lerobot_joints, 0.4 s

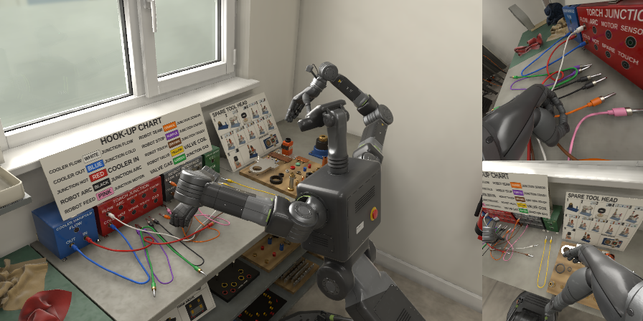R joints 143 72 -88 101 -58 95 -121, 396 -281 331, -27 55 -79, 94 -3 -34, 96, tips 15 -12 123, 21 106 124, 4 106 125, -13 107 122, -28 104 102. L joints 120 33 -124 100 -104 94 -20, 549 268 10, 23 1 -97, 3 -100 0, 0, tips 18 -39 107, 19 -51 109, 7 -44 64, -10 -41 57, -22 -41 52. Torso joints 169. Base. Camera -436 1108 974, 56 -68 -47, -77 -64 2
{"right_j1.pos": 143.5, "right_j2.pos": 71.7, "right_j3.pos": -88.0, "right_j4.pos": 101.0, "right_j5.pos": -58.0, "right_j6.pos": 95.3, "right_j7.pos": -121.1, "right_grip.pos": 100, "right_thumb_x.pos": 15.0, "right_thumb_y.pos": -12.0, "right_thumb_z.pos": 123.1, "right_index_x.pos": 21.1, "right_index_y.pos": 105.6, "right_index_z.pos": 124.2, "right_middle_x.pos": 4.0, "right_middle_y.pos": 106.3, "right_middle_z.pos": 125.3, "right_ring_x.pos": -12.5, "right_ring_y.pos": 106.7, "right_ring_z.pos": 121.6, "right_little_x.pos": -28.1, "right_little_y.pos": 104.4, "right_little_z.pos": 102.2, "left_j1.pos": 120.0, "left_j2.pos": 33.3, "left_j3.pos": -124.3, "left_j4.pos": 100.3, "left_j5.pos": -104.1, "left_j6.pos": 93.8, "left_j7.pos": -19.6, "left_grip.pos": 0, "left_thumb_x.pos": 17.9, "left_thumb_y.pos": -38.6, "left_thumb_z.pos": 107.3, "left_index_x.pos": 19.2, "left_index_y.pos": -51.5, "left_index_z.pos": 109.1, "left_middle_x.pos": 6.7, "left_middle_y.pos": -43.8, "left_middle_z.pos": 63.7, "left_ring_x.pos": -9.7, "left_ring_y.pos": -41.5, "left_ring_z.pos": 56.5, "left_little_x.pos": -21.5, "left_little_y.pos": -40.6, "left_little_z.pos": 51.6, "t1.pos": 168.5, "forward.pos": 0.0, "left.pos": 0.0, "turn_left.pos": 0.0}

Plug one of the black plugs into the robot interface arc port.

{"right_j1.pos": 143.4, "right_j2.pos": 71.7, "right_j3.pos": -88.0, "right_j4.pos": 101.0, "right_j5.pos": -58.0, "right_j6.pos": 95.3, "right_j7.pos": -121.1, "right_grip.pos": 100, "right_thumb_x.pos": 14.9, "right_thumb_y.pos": -12.0, "right_thumb_z.pos": 123.1, "right_index_x.pos": 21.1, "right_index_y.pos": 105.6, "right_index_z.pos": 124.3, "right_middle_x.pos": 3.9, "right_middle_y.pos": 106.3, "right_middle_z.pos": 125.3, "right_ring_x.pos": -12.6, "right_ring_y.pos": 106.7, "right_ring_z.pos": 121.6, "right_little_x.pos": -28.2, "right_little_y.pos": 104.3, "right_little_z.pos": 102.2, "left_j1.pos": 120.1, "left_j2.pos": 33.5, "left_j3.pos": -124.2, "left_j4.pos": 100.8, "left_j5.pos": -103.9, "left_j6.pos": 93.8, "left_j7.pos": -20.1, "left_grip.pos": 0, "left_thumb_x.pos": 19.7, "left_thumb_y.pos": -52.9, "left_thumb_z.pos": 98.1, "left_index_x.pos": 22.0, "left_index_y.pos": -37.3, "left_index_z.pos": 98.7, "left_middle_x.pos": 6.6, "left_middle_y.pos": -44.8, "left_middle_z.pos": 62.6, "left_ring_x.pos": -10.7, "left_ring_y.pos": -43.0, "left_ring_z.pos": 55.4, "left_little_x.pos": -21.5, "left_little_y.pos": -41.6, "left_little_z.pos": 50.7, "t1.pos": 168.5, "forward.pos": 0.0, "left.pos": 0.0, "turn_left.pos": 0.0}
